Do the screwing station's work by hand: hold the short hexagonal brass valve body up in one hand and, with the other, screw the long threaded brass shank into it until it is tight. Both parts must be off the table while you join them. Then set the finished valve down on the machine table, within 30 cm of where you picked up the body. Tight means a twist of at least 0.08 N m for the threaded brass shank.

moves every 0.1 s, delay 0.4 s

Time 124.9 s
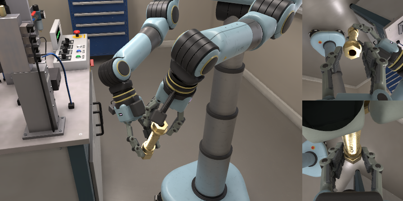C532 R500628389538585464430502429036e511560480 L507601381476592530410467529045e576546422

L500499501513450484500
L500499501513450484500
L501499501513451484500
L501499500513451484500
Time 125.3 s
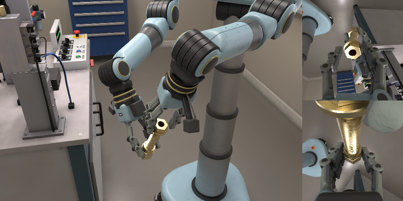C532 R500628389538585464430502429036e511560480 L507601381476592530411491456045e576546422

L501499500513450484500
L500499501513450484500
L500500501513451484500
L500499501513451484500
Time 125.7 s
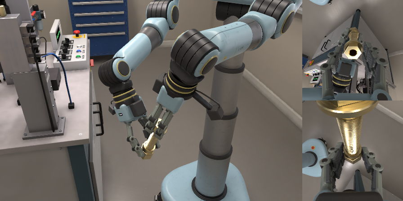C532 R500628389538585464430502429036e511560480 L507600381476592530465521409045e576546422

L501499501513450484500
L501500501513450485500
L501500501512451485500
L500499501513451484500
